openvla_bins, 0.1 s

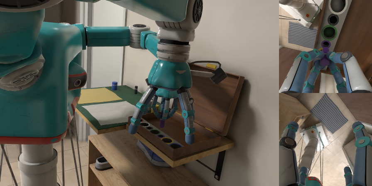R 50 58 475, -9 96 28, -84 8 -54, 126, tips 0 -73 123, 72 0 123, 0 72 123, -72 0 123. L 86 82 860, -11 95 28, -5 -29 96, 13, tips 0 12 123, 13 0 123, 0 -14 123, -13 0 122. Base. Camera 427, 8 -95 -29

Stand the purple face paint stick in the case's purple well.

128 128 128 128 128 128 255 128 128 128 128 128 128 128 128 128 128 128 128 128 134 129 128 128 128 0 128 128 128 128 128 128 128 128 128 128 128 128 128 128 128
